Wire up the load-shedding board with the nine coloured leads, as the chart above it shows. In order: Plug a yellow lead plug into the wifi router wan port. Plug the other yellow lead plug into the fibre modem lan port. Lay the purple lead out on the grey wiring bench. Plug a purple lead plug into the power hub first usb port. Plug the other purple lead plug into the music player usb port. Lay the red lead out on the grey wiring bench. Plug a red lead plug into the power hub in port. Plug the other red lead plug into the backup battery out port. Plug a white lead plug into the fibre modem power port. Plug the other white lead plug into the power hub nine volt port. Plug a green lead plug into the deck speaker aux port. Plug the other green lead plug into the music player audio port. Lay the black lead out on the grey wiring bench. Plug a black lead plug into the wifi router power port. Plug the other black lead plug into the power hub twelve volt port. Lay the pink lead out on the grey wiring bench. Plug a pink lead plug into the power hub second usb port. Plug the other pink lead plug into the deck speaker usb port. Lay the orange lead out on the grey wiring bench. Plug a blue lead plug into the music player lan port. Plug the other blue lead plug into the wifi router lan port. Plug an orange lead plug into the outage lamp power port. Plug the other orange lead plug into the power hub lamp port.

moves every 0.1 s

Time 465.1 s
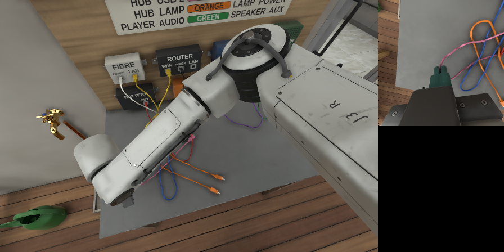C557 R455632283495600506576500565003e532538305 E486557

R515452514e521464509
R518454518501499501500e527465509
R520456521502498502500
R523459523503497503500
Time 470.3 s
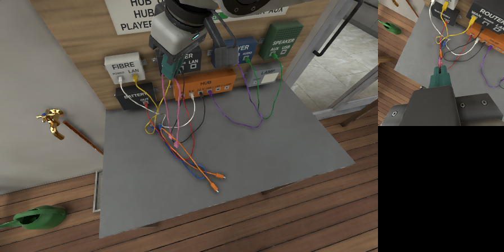C557 R493554320470593523561500579003e596500297 E486557

hold
hold
hold
hold
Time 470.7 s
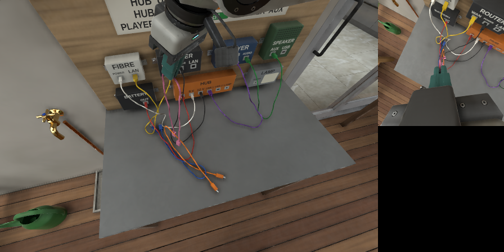C557 R493554320470593523561500579003e596500297 E486557

hold
hold
hold
hold
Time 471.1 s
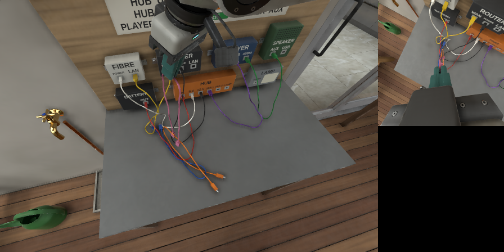C557 R493554320470593523561500579003e596500297 E486557

hold
hold
hold
hold
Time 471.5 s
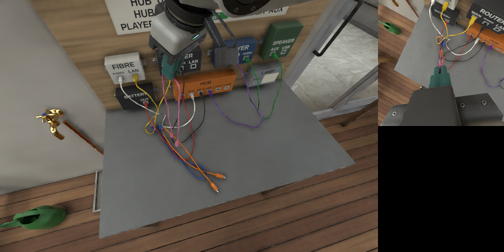C557 R493554320470593523561500579003e596500297 E486557

hold
hold
hold
hold
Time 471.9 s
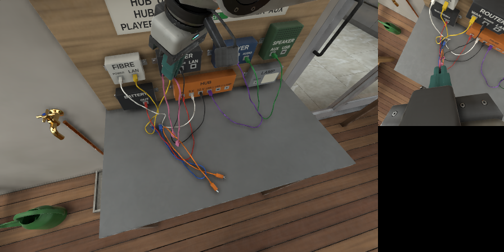C557 R493554320470593523561500579003e596500297 E486557

R500485500500520500500
R500479500500540500500e479481503
R499514499500547500500e471498511
R500554500500545500500e468520518
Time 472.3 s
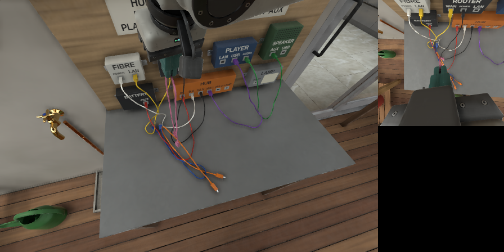C557 R493556321486593534593500538003e589497299 E486557

R500515500500534500500e475499508
R500452499501520500500e485473495
R501477499500509500500e493492499
R500545499e496533511
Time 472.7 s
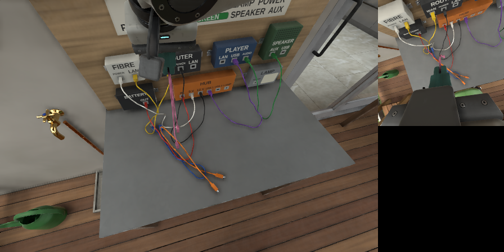C557 R493554321495593537599500512003e582495301 E486557

R500531500e498528509
R500468499e501491497
R501453499
R500480499
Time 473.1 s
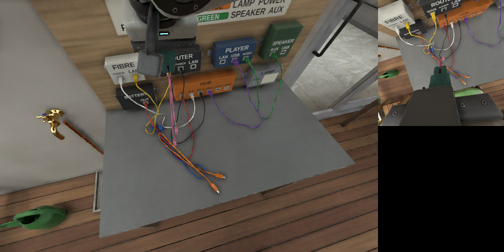C557 R493549321495593537599501512003e582497302 E486557

R500498500
hold
hold
hold
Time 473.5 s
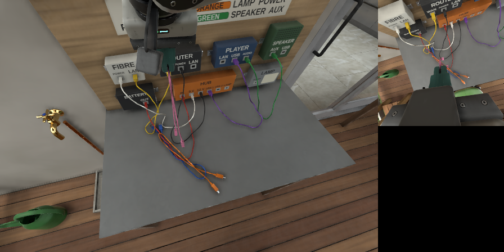C557 R493549320495593537599500512003e582497302 E486557

hold
hold
hold
hold
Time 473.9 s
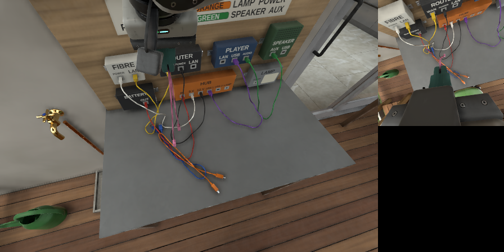C557 R493549320495593537599500512003e582497302 E486557

hold
hold
hold
hold
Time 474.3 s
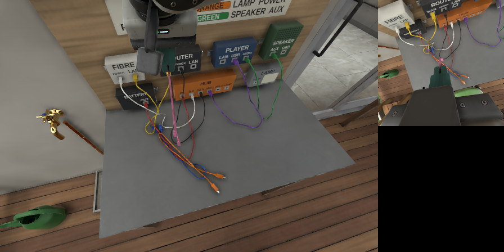C557 R493549320495593537599500512003e582497302 E486557

hold
hold
hold
hold
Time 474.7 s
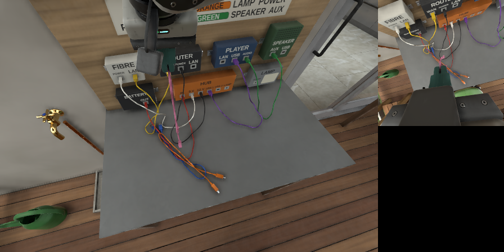C557 R493549320495593537599500512003e582497302 E486557

hold
hold
hold
hold
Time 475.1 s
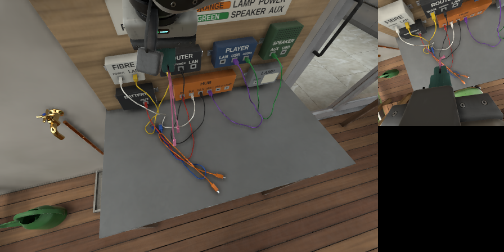C557 R493549320495593537599500512003e582497302 E486557

hold
hold
hold
hold
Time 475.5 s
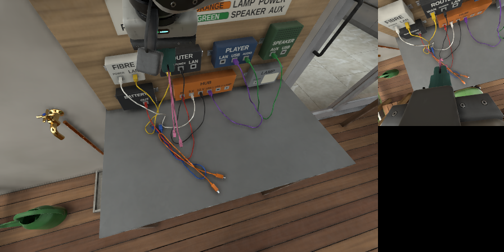C557 R493549320495593537599500512003e582497302 E486557

hold
hold
hold
hold
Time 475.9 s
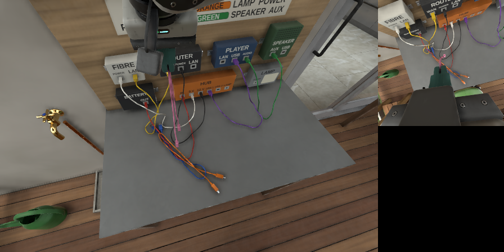C557 R493549320495593537599500512003e582497302 E486557

hold
hold
hold
hold
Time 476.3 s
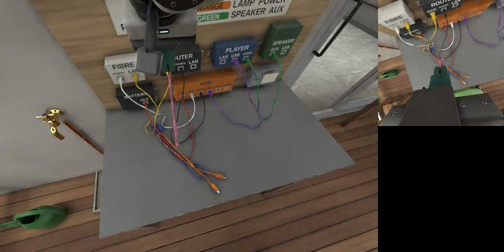C557 R493549320495593537599500512003e582497302 E486557

hold
hold
hold
hold
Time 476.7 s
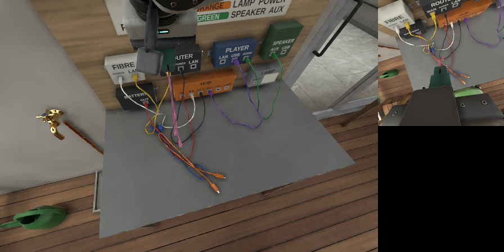C557 R493549320495593537599500512003e582497302 E486557

hold
hold
hold
hold
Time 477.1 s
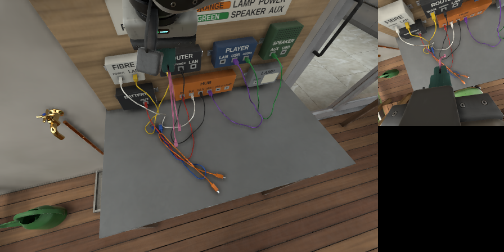C557 R493549320495593537599500512003e582497302 E486557

hold
hold
hold
hold
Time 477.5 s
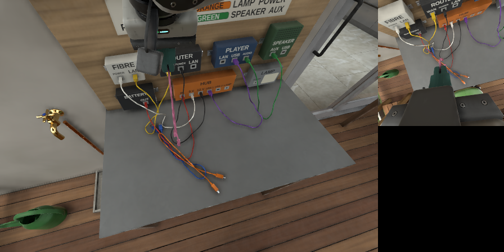C557 R493549320495593537599500512003e582497302 E486557

hold
hold
hold
hold
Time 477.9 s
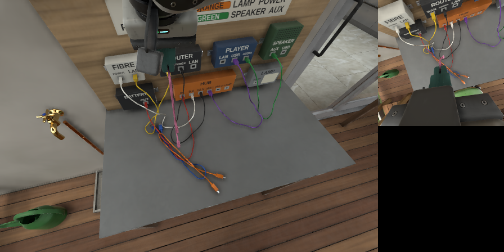C557 R493549320495593537599500512003e582497302 E486557

hold
hold
hold
hold
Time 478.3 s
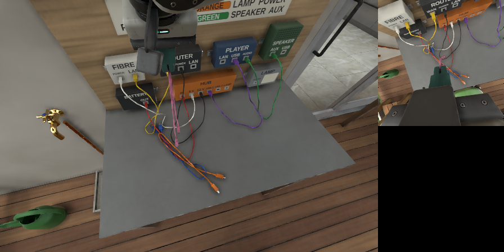C557 R493549320495593537599500512003e582497302 E486557

hold
hold
hold
hold
